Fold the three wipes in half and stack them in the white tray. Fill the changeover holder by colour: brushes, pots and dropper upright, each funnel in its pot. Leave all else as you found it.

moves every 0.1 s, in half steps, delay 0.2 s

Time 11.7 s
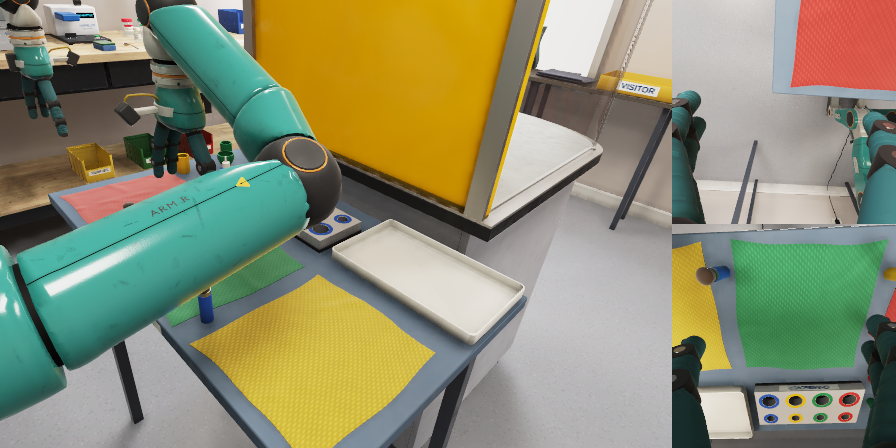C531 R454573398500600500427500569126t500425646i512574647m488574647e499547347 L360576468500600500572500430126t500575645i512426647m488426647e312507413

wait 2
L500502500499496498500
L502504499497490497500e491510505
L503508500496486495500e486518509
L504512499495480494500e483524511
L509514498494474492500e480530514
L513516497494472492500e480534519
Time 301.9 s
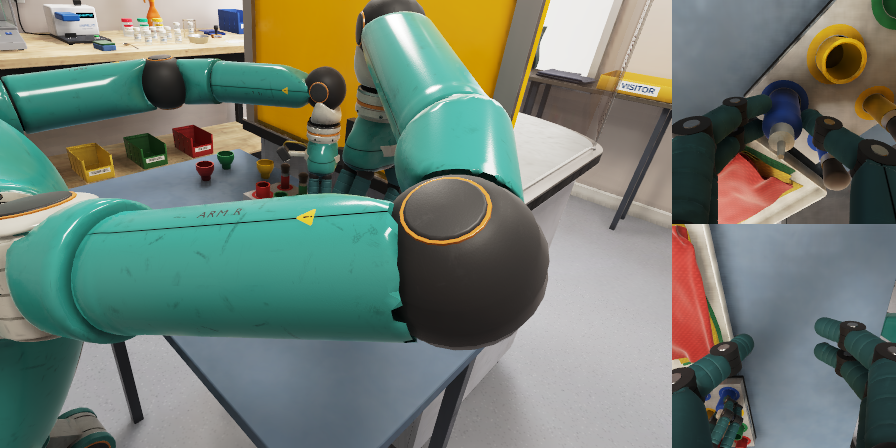C531 R520571369500600500431500428049t500466645i512533647m488533647e525534298 L504601434502600499507500600024t500522646i512482646m488478646e431549450

hold
Lt500496499i500501500m500504499
Lt500499500m500501500
Lt500501500i500499500m500499500
Lt500502500i500498500m500498500
Lt500503500i500496500m500497500
Lt500504500i500495500m500496500
Lt500504500i500493500
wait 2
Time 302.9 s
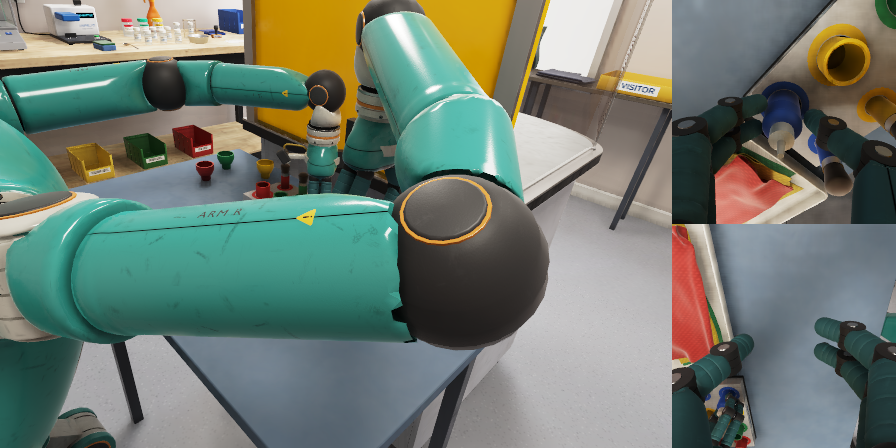C531 R520571369500600500431500428049t500466645i512533647m488533647e525534298 L504601434502600499506501600033t500526646i512478647m488474647e431549450

hold
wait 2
L500486500
L501470502
L501462502
L500462500t500501500i500499500m500499500
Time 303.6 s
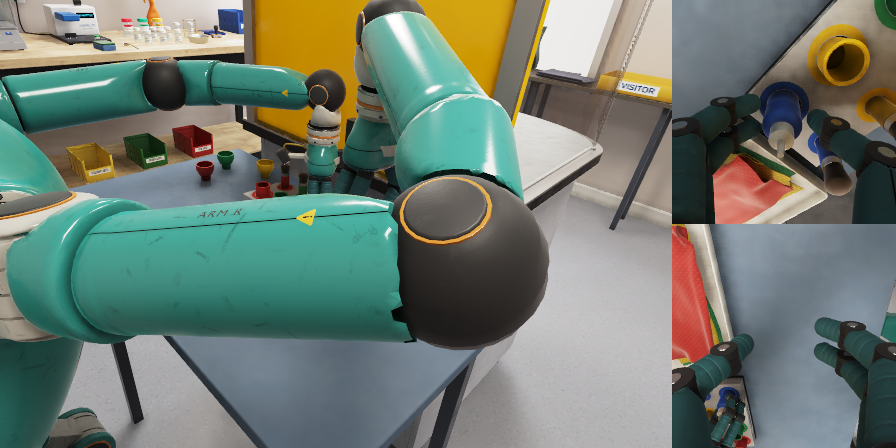C531 R520571369500600500431500428049t500466645i512533647m488533647e525534298 L504599434502600499506501600037t500528646i512473647m488473647e431548449

L498458501
L497456503500498503500t500502500i500498500m500498500
L494460502
L491470502501496502500t500502500i500498500m500498500
L485484510501494502500
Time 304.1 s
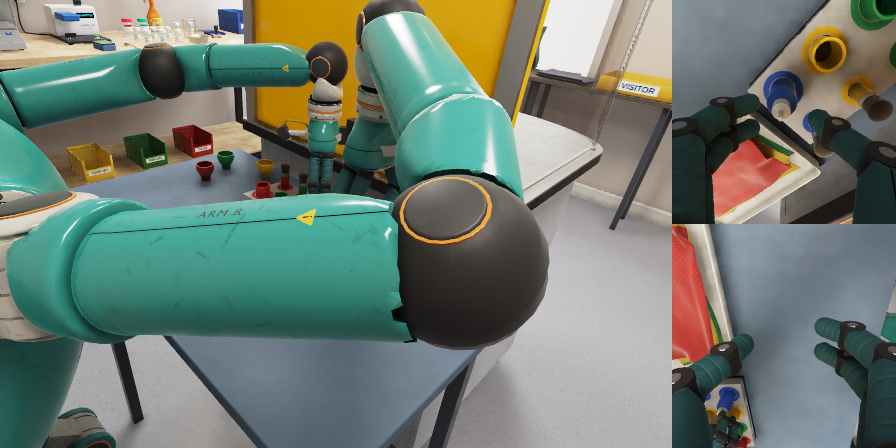C531 R520571369500600500431500428049t500466645i512533647m488533647e525534298 L504588435501600499506501600040t500529646i512472647m488472647e431542448

L479494518501492502500t500502500i500498500m500498500
L468500527500492500500
L457500533500492500500t500502500i500497500m500498500
L447500542498492501500i500498500
L440500550498492501500t500502500i500498500m500498500
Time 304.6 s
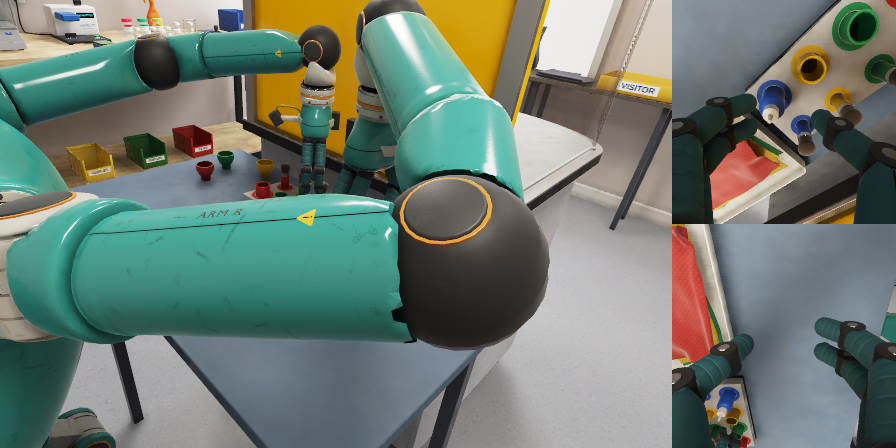C531 R521571369500600500431500428049t500466645i512533647m488533647e525534298 L499585438501600500500500600044t500531646i512470647m488470647e427540452

L435500557500492500500m500498500
L431498558500492500500t500503500i500498500m500498500
L428500560500490503500m500498500
L426500564500492503500i500497500m500498500
L428500563500492500500i500498500m500498500
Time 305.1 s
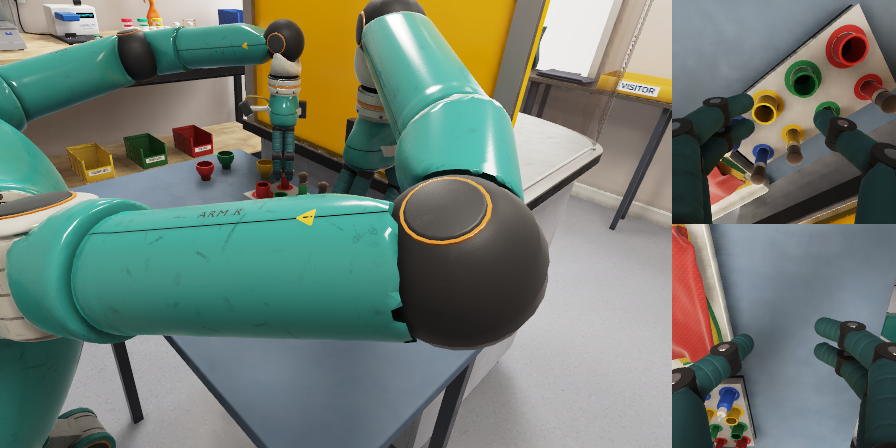C531 R520571369500600500431500428049t500466645i512533647m488533647e525534298 L480585454501600500491500600050t500534646i512467647m488467647e406541470

L428500560500492500500t500502500i500498500m500498500
L432500556500492500500m500498500
L437500555500492500500
L440502553500492503500i500499500
L440504550500492503500t500501500m500499500
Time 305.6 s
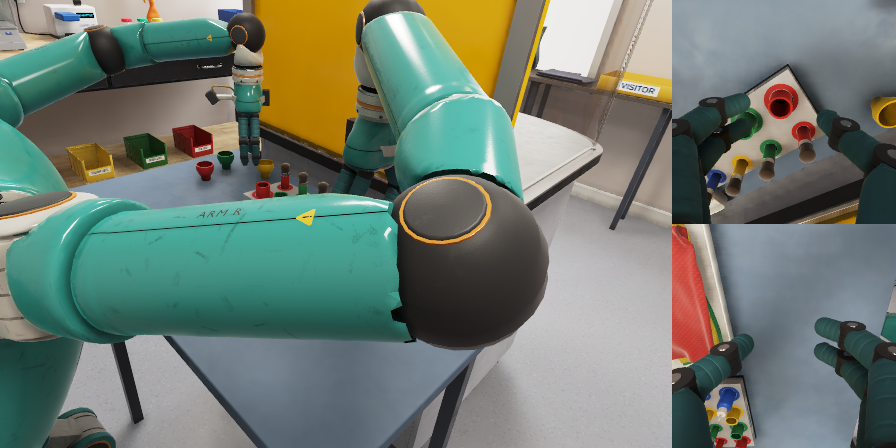C531 R520571369500600500431500428049t500466645i512533647m488533647e525534298 L461585471501600500484500599054t500536646i512465647m488465647e386542479

L442508549500492500500i500499500
L442512549500494500500e443496506
L445514549500494500500
L448514546500492500500t500501500i500499500m500499500
L452514543501492502500
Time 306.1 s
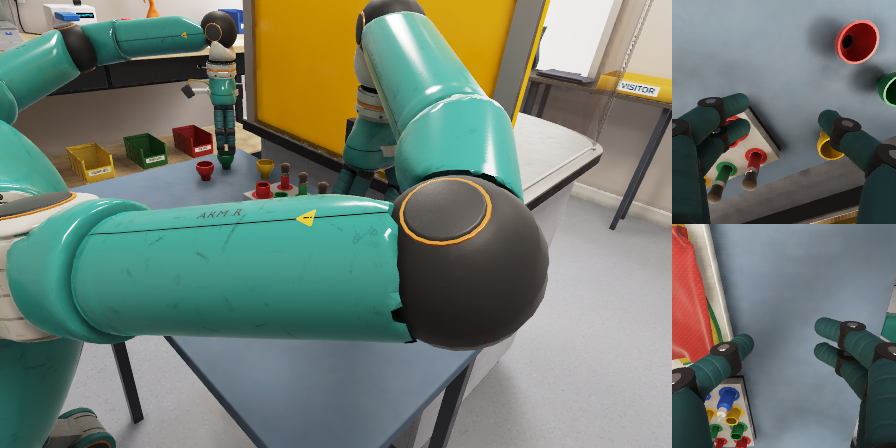C531 R520571369500600500431500428049t500466645i512533647m488533647e525534298 L446587483500600500477500597056t500537646i512464647m488464647e373542481

L456518537501494502500
L463520531
L468522527
L474524525
L480526519
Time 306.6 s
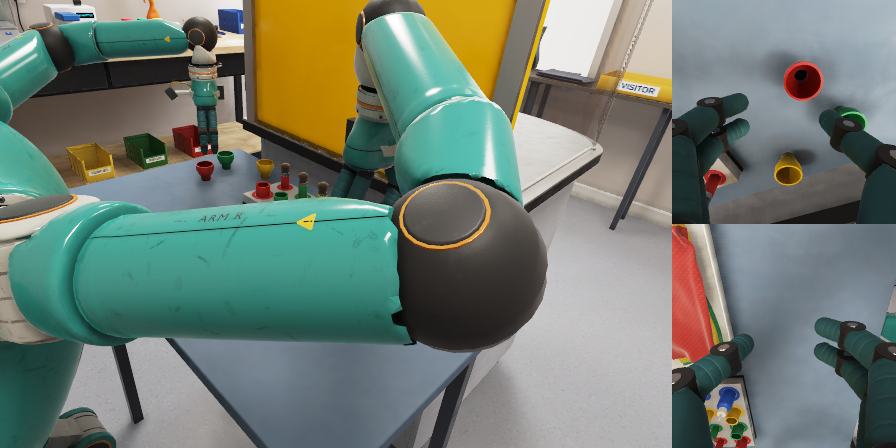C531 R520571369500600500431500428049t500466645i512533647m488533647e525534298 L433592495500600500472500596057t500538646i512464647m488463647e360544481

L488516510
hold
L500500500
hold
L500502500
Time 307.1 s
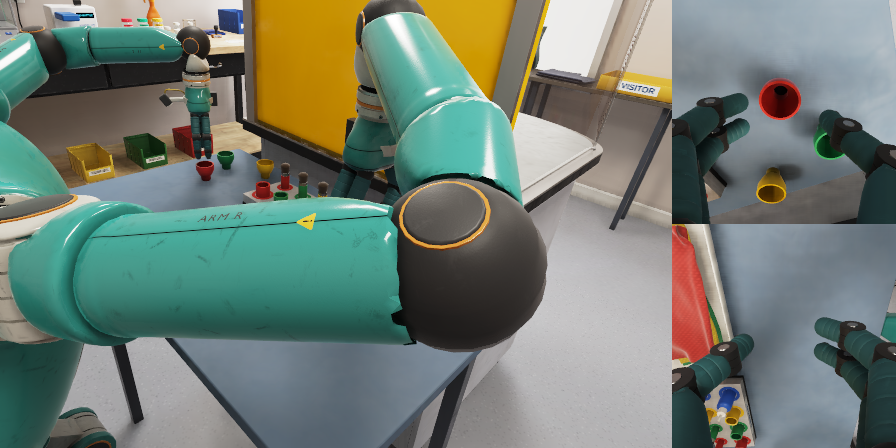C531 R520571369500600500431500428049t500466645i512533647m488533647e525534298 L429596498500600500472500596057t500538646i512464647m488463647e357545481

L500508497
L499516496
L500520497
L500520497
L500518497
L500516500t500499500i500501500m500501500
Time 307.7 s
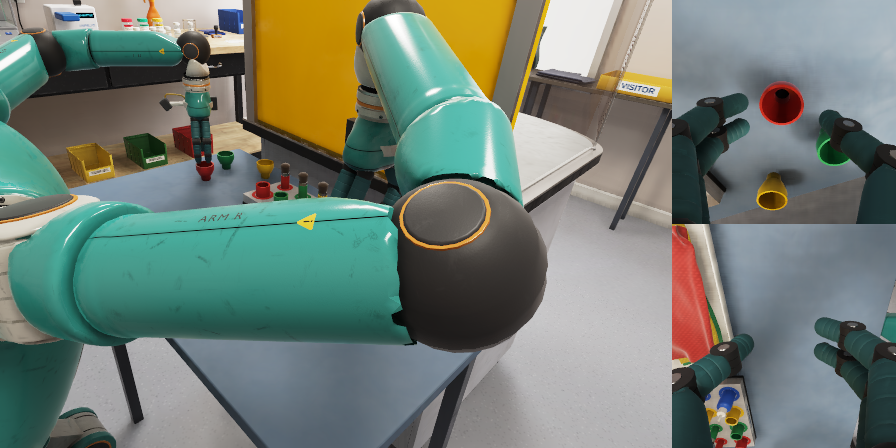C531 R520571369500600500431500428049t500466645i512533647m488533647e525534298 L429599498500600500472500596057t500538646i512464647m488463647e357546481

L500516500
L500516500
L500514500t500496499i500503500m500503500
L500512500t500499500i500501500m500501500
L500508500
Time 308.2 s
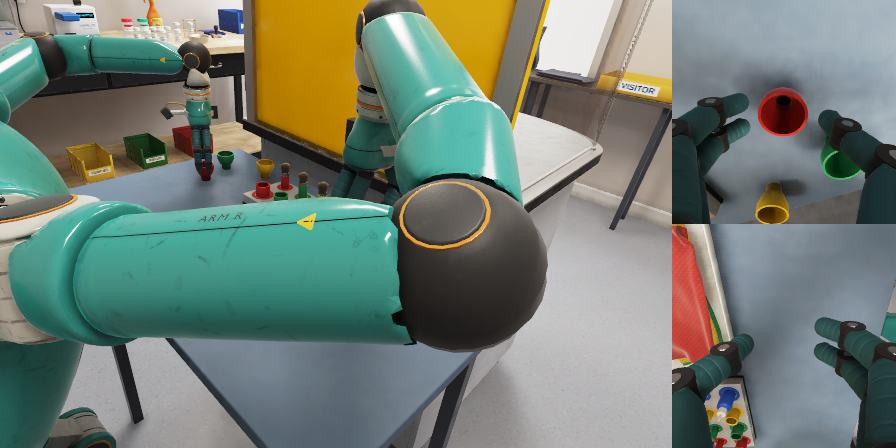C531 R520571369500600500431500428049t500466645i512533647m488533647e525534298 L429604497500600500472500596056t500537646i512464647m488464647e357548482

hold
hold
hold
Lt500495500i500505500m500505500
hold
Lt500495500i500505500m500505500
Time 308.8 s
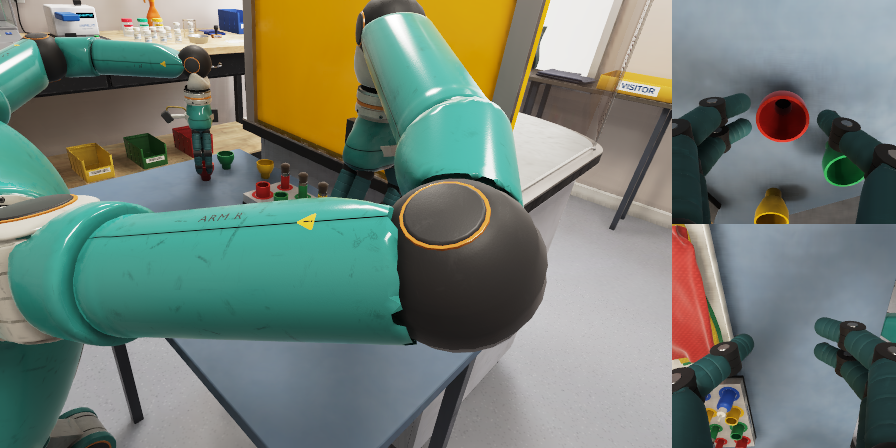C531 R520571369500600500431500428049t500466645i512533647m488533647e525534298 L429605497500600500472500596052t500535646i512466647m488466647e357548482

Lt500495500i500505500m500505500
Lt500495500i500505500m500505500
Lt500494500i500505500m500505500
Lt500499500i500505500m500501500
Li500505500
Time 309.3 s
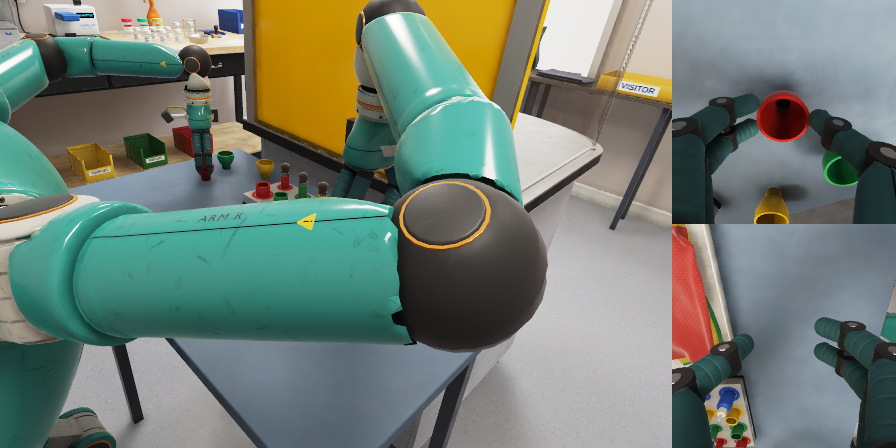C531 R520571369500600500431500428049t500466645i512533647m488533647e525534298 L430605497500600500472500596039t500529646i512473647m488472647e357548482

Lt500496499i500501499m500503499
Lt500492498i500503499m500505499
Li500502499
Li500503499m500505499
Li500504499
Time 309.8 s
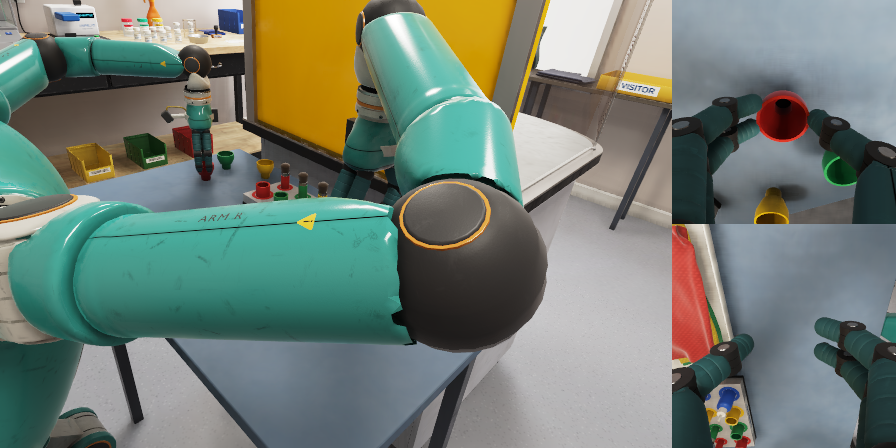C531 R520571369500600500431500428049t500466645i512533647m488533647e525534298 L430605497500600500472500596037t500527646i512475647m488473647e357548482

Lm500506499
hold
Lt500493498
hold
L500492500i500505499
L502476499
L503464497m500507498
L506462498t500493498
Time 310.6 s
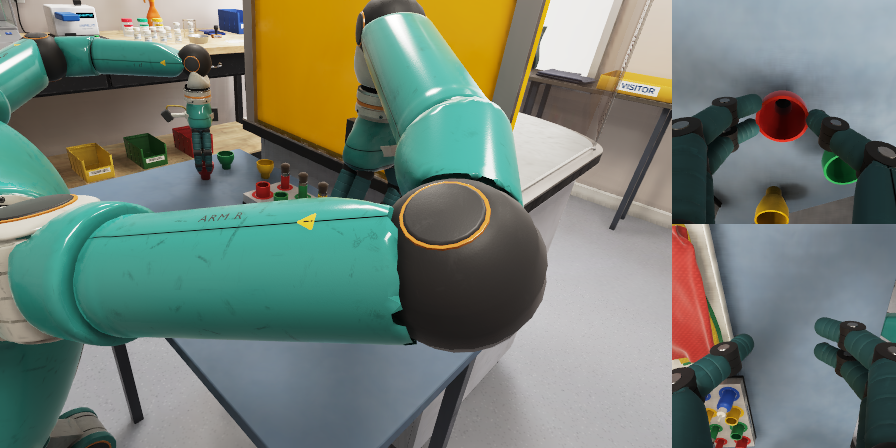C531 R520571369500600500431500428049t500466645i512533647m488533647e525534298 L430603497500600500472500596036t500527645i512475646m488472647e357548482

L509466495500502500500
L517468489500506500500
L527468480500510500500t500492498
L539468472500510500500
L547472466498510501500i500506499e544488500
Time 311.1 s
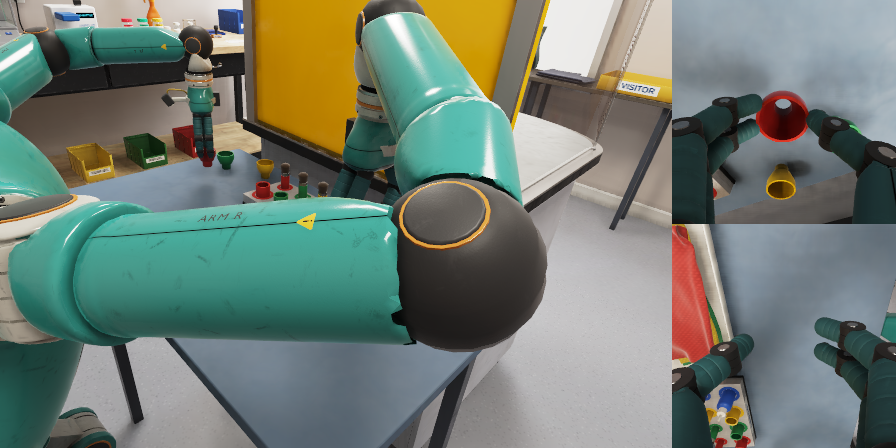C531 R520571369500600500431500428049t500466645i512533647m488533647e525534298 L432594495500600500475500597036t500527645i512475646m488473647e359545482

L553474461500510500500e550484497
L555480459500510500500
L555486459500510500500
L556490461500510500500
L554498462500510500500
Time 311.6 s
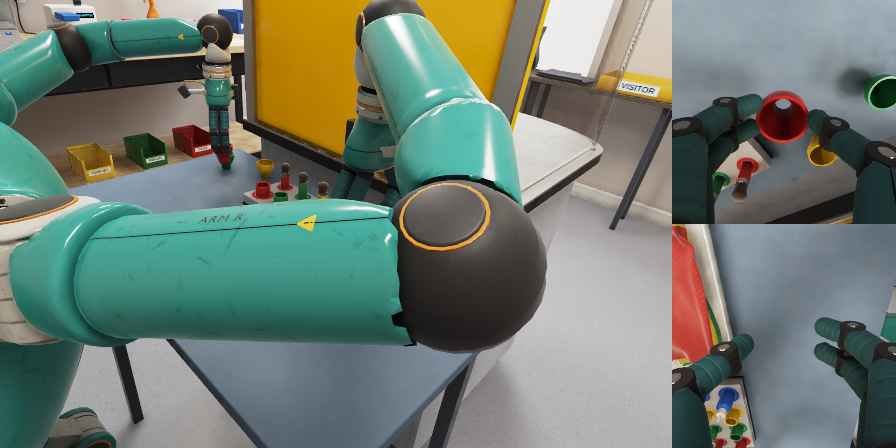C531 R520571369500600500431500428049t500466645i512533647m488533647e525535298 L446587485500600500484500599036t500527645i512475647m488473647e371542481

L554500462499510498500
L556500461499510498500
L554500465500508500500
L547502469500508500500
L536504475500506500500
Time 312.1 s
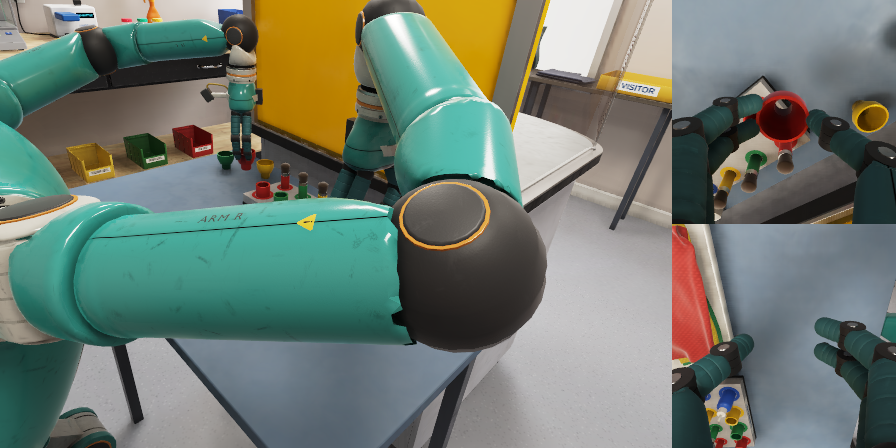C531 R520571369500600500431500428049t500466645i512533647m488533647e525535298 L462586474500600500494500600036t500527645i512475647m488473647e390543478

L527508483500504500500
L521512488
L517518489
L509516492
hold
